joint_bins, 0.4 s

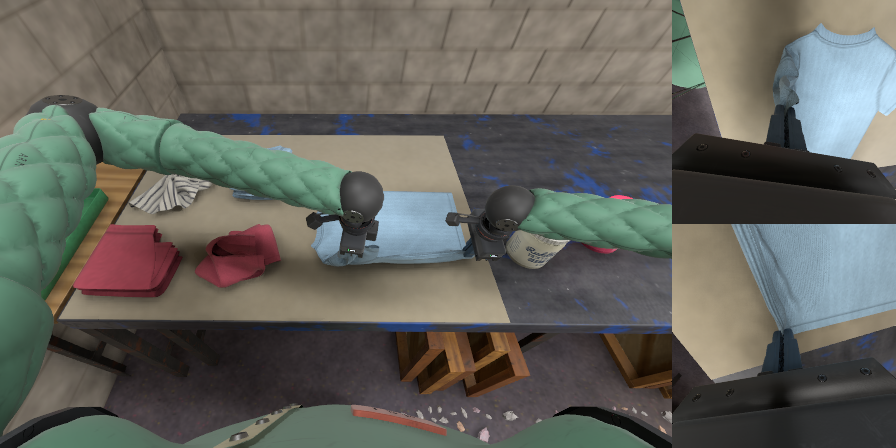R joints 67 72 -95 132 57 -71 156, 544 -341 883, 16 0 -99, 99 -1 16, 3. L joints 80 26 -102 128 63 -84 4, 521 -46 940, 16 -2 -99, 97 -19 16, 3. Torso joints 766. Base. Head 0 52. Camera 137 -4 1518, 62 0 -79, 0 -100 0

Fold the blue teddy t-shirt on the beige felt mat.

131 123 129 118 142 126 120 13 132 129 131 106 145 138 84 13 128 128 128 128 128 128
